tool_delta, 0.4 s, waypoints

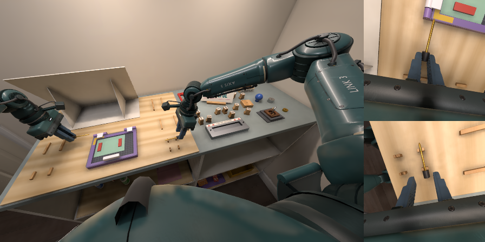R -9 426 345, -24 97 -8, -28 1 96, 34. L -481 423 319, 24 97 7, 28 0 -96, 12. Base. Camera 1342, 0 71 70, 100 0 0

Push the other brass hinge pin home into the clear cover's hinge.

R492505527500500499500 L500500500500500500488 B500500500
